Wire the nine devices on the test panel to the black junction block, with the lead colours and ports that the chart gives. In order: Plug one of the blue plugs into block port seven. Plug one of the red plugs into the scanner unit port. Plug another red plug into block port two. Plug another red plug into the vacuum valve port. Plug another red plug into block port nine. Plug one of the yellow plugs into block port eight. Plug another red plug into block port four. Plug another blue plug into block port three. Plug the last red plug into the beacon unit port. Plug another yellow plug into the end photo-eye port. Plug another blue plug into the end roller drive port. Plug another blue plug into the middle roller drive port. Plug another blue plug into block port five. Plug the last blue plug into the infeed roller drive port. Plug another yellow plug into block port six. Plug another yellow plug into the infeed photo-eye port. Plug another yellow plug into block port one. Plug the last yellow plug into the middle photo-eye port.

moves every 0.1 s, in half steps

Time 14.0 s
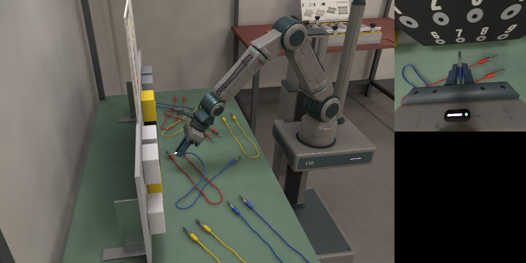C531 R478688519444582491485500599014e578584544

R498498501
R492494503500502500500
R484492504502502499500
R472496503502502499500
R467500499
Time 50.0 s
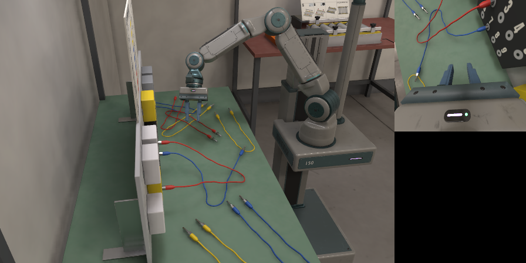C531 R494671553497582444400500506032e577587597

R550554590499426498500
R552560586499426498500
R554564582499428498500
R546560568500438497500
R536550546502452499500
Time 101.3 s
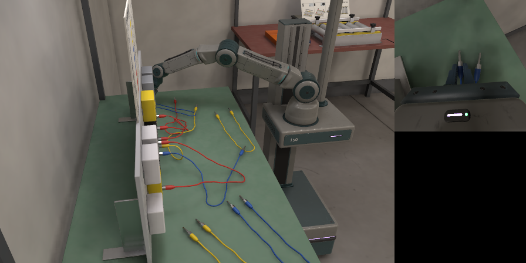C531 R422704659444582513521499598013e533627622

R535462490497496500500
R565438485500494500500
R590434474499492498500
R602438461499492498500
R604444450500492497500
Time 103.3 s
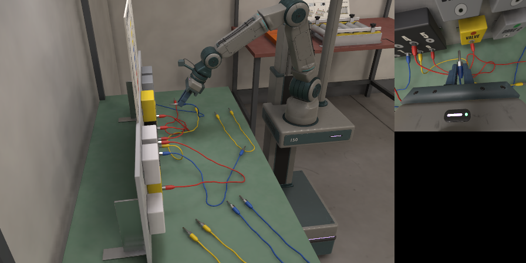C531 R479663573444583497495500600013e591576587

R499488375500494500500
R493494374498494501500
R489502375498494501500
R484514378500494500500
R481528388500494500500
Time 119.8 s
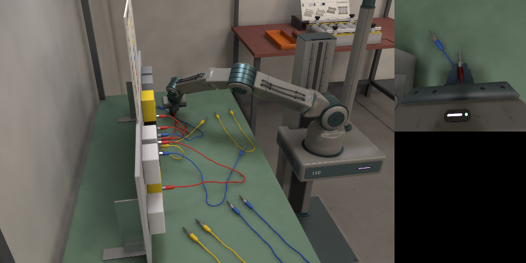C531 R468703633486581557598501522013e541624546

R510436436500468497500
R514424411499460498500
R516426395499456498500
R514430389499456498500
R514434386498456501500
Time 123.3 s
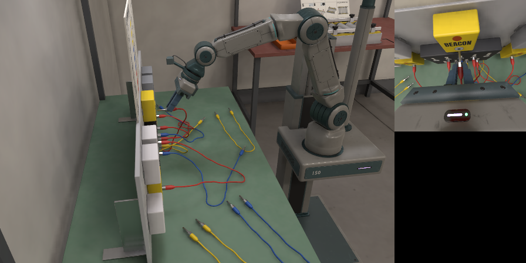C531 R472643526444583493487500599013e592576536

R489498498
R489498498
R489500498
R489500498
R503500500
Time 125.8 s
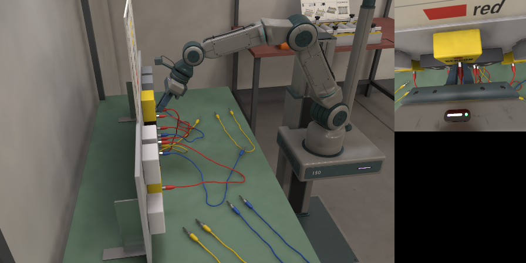C531 R464643525446584493487500599013e583581534

hold
hold
R492502499
R503502500
R506502501
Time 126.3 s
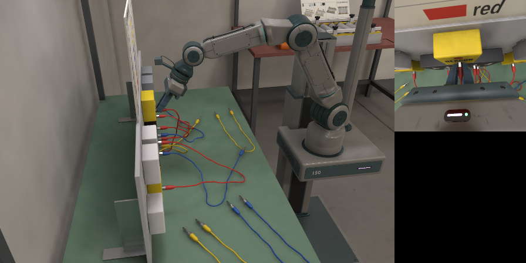C531 R464643525445583493487500599013e584580534

hold
hold
hold
hold
hold
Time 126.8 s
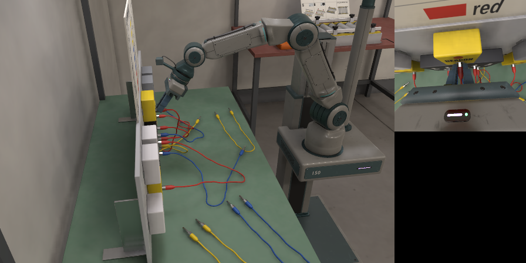C531 R464643525444582493487500599013e585580534

hold
hold
hold
hold
hold
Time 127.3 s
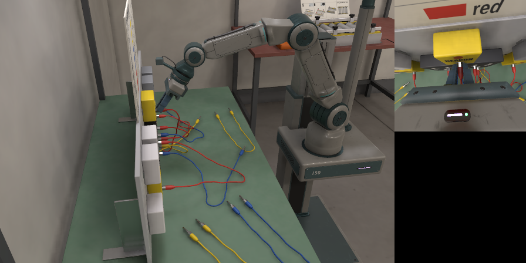C531 R464643525444582493487500599013e585580534

hold
hold
hold
hold
R500498500500500500500
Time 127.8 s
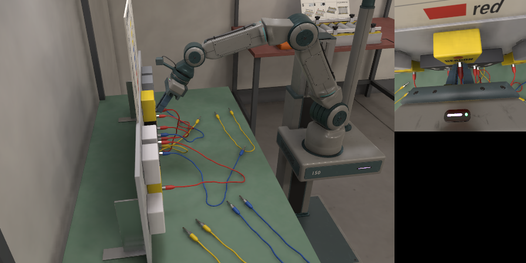C531 R464643525444582493487500599013e585580534

hold
hold
hold
hold
R500500500500500500519
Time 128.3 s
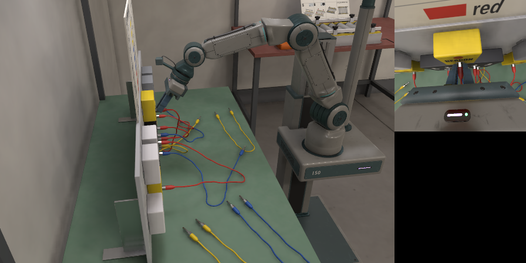C531 R464643525444583493487500599013e584580534

hold
hold
hold
R512490506500506500500
R530476518499516498500
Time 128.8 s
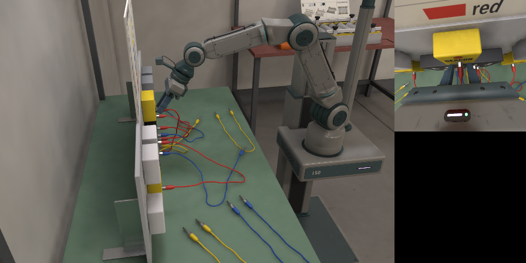C531 R464643525444583493487500599032e585580534

R542464544500532497500
R545468576500552497500
R539482602502564499500
R531500615502570499500
R524520618502572499500
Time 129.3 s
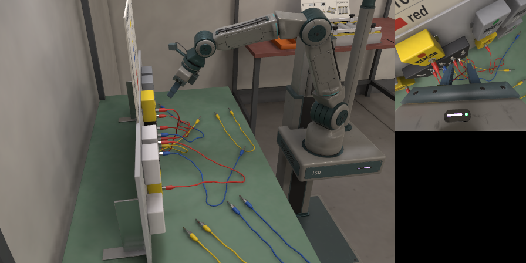C531 R474636542447583516528500596032e594576532

R520536614500574497500
R522544610502574499500
R523552604502572499500
R527560599502572499500
R527564596503572500500
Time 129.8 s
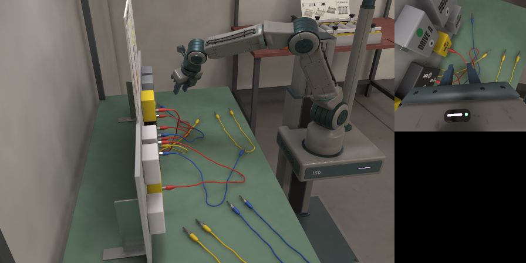C531 R482648574471583547585499553032e583583525

R530570589503572500500
R534576584502572499500
R535582579502572499500
R534588574503570500500
R535594566503564500500
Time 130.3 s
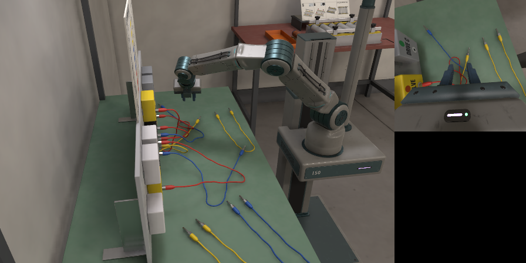C531 R491669595506582556599499490032e563599522

R534598557502558499500
R528588542502546499500
R519570526502530499500
R512544513500516500500
hold
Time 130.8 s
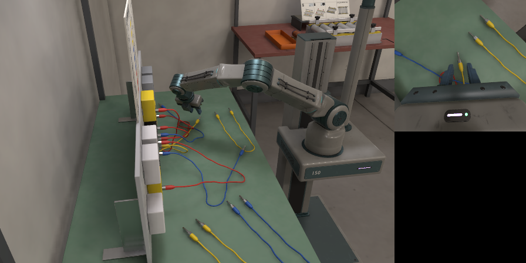C531 R497689605527581552590499456032e550614525

hold
hold
R500500500
hold
hold
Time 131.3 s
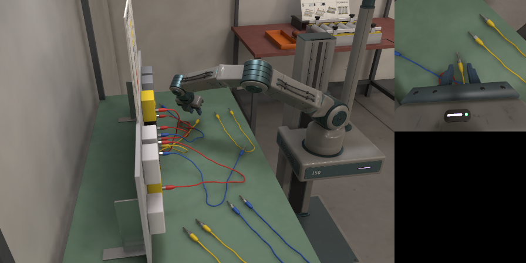C531 R497690605527582551589499455032e550614526

hold
hold
hold
hold
hold
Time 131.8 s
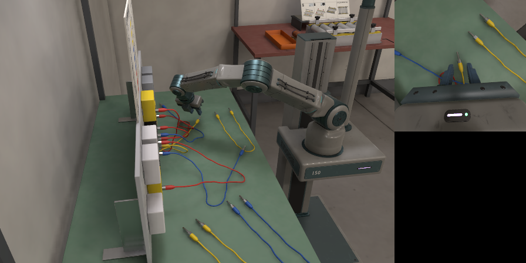C531 R497690605527582551589499455032e550614525

hold
hold
hold
hold
hold
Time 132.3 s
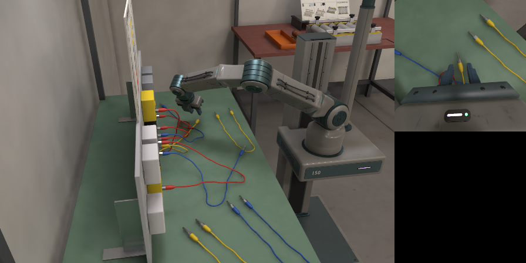C531 R497690605527582551589499455032e550614525

hold
hold
hold
hold
hold
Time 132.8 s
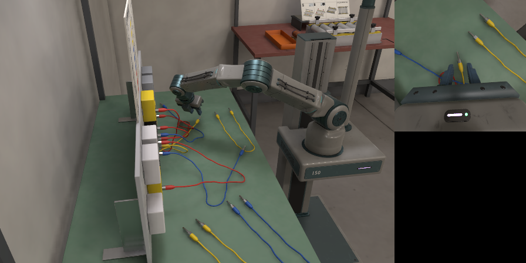C531 R497690605527582551589499455032e550614525

hold
hold
hold
hold
hold
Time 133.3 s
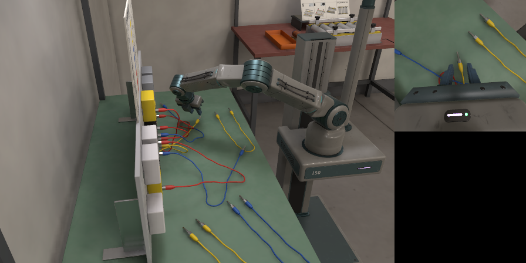C531 R497690605527582551589499455032e550614525

hold
hold
hold
hold
hold
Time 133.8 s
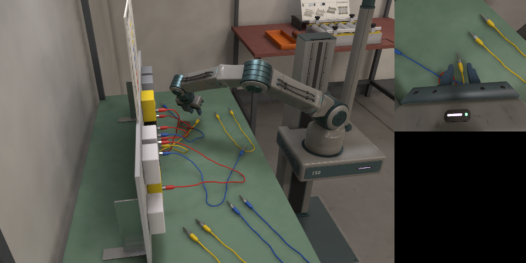C531 R497690605527582551589499455032e550614525

hold
hold
hold
hold
hold
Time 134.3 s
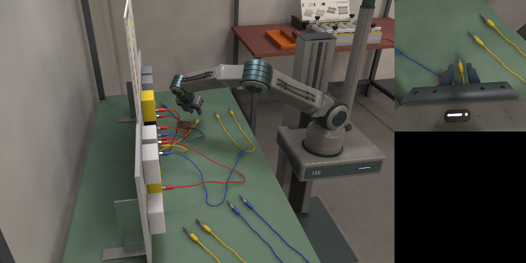C531 R497690605527582551589499455032e550614525

hold
hold
hold
hold
hold
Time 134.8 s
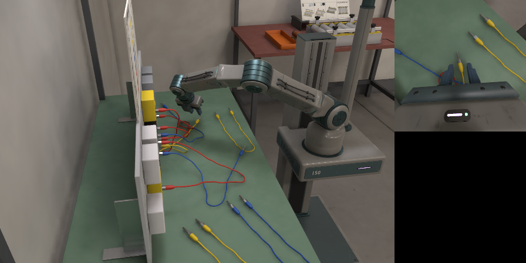C531 R497690605527582551589499455032e550614525

hold
hold
hold
hold
R504516509501492502500
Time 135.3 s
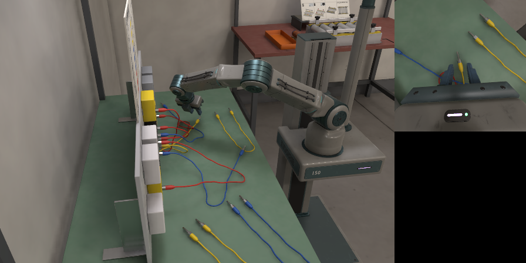C531 R497690605527582551589499455032e550614525

R508534519500482503500
R508550519500482503500
R506554515501486502500
R503546508
R502528503
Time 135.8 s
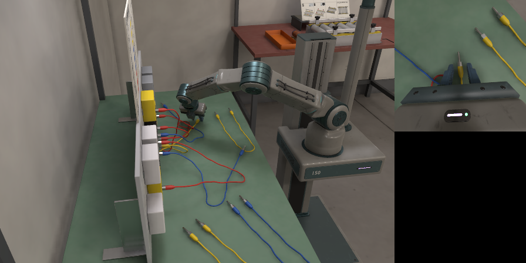C531 R499701609519582555594500466032e549616525

R501516502
R500512500
hold
R500508500
R500508500498498501468
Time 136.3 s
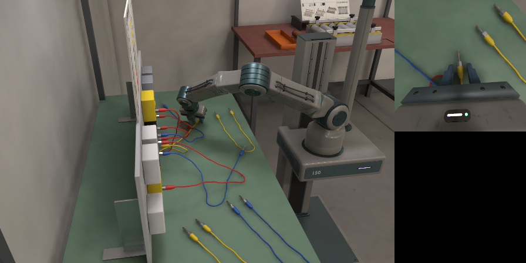C531 R499703609519581555594500466032e548617525

hold
hold
hold
R498508501500500500500
hold
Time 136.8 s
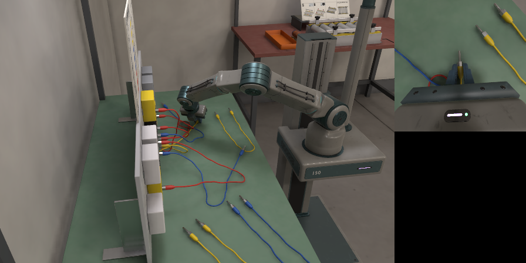C531 R499703609519582554594500467014e548617525

hold
hold
hold
hold
hold
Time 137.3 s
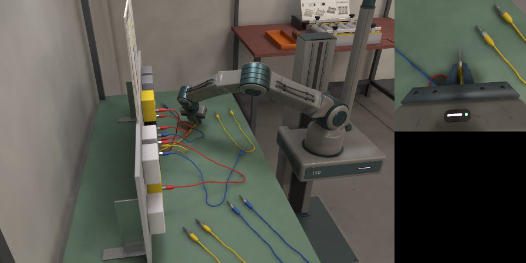C531 R499703609519582554594500467014e548617525

R499478496500496503500
R498446487500490503500
R503408473500482500500e552432487
R507392458500474500500
R511390443500468500500
